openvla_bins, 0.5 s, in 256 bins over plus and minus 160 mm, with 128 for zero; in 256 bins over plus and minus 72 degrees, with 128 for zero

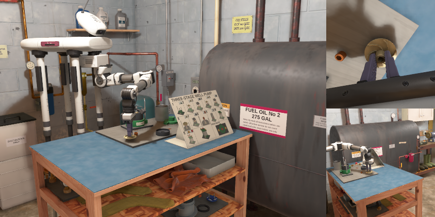R -184 139 1658, 2 98 22, -14 22 -97, 18. Base. Camera 542, -1 -98 -21

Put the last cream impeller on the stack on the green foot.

130 57 168 128 123 127 33 128 128 128
